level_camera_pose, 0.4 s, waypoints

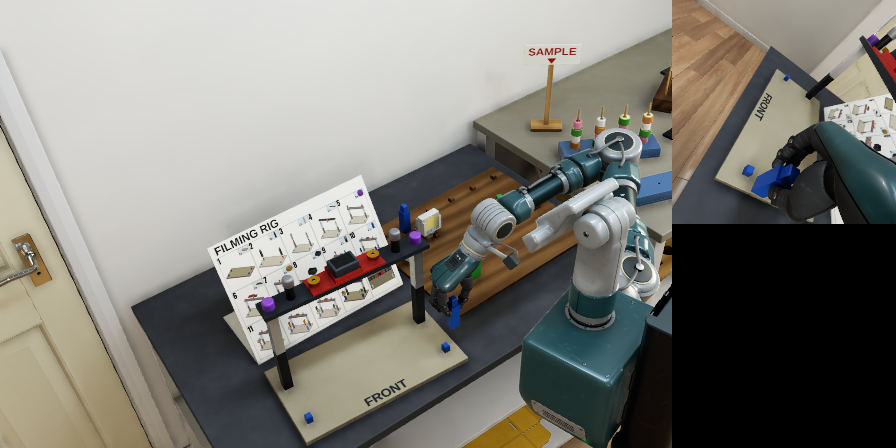R 127 1195 1118, -1 100 0, -92 -1 -39, 16, tips 15 29 124, 24 60 125, 6 61 125, -10 42 56, -22 41 51. Base. Camera 2085, -7 64 77, 99 11 0
R532799530499600500408499461016t500500500i500500500m500500500r500500500l500500500 B500500500

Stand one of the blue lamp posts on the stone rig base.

R527805523499600499411499454002t503524492i498486495m499489494r501499501
